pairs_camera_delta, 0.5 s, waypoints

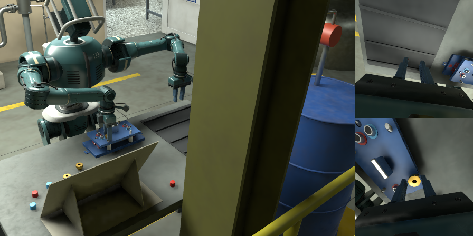R -315 78 1730, -6 87 50, 46 47 -76, 38. L 6 -99 1913, -6 86 50, -78 27 -57, 30. Base. Camera 1041, 6 -86 -50

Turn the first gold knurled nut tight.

R: position x=+0 y=+0 z=+0 rotation rx=-2.1 ry=+26.9 rz=+15.4 grip=-13 | L: position x=+0 y=+0 z=+0 | base forward=+0 left=+0 turn_left=+0.0
